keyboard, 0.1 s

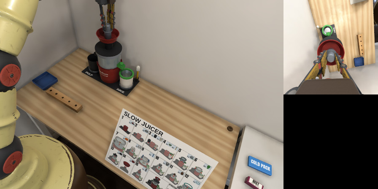R -130 517 862, 0 100 1, -67 1 -74, 29. Base. Camera 904, 7 78 63, 100 -9 0

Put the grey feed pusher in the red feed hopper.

> f11 x8
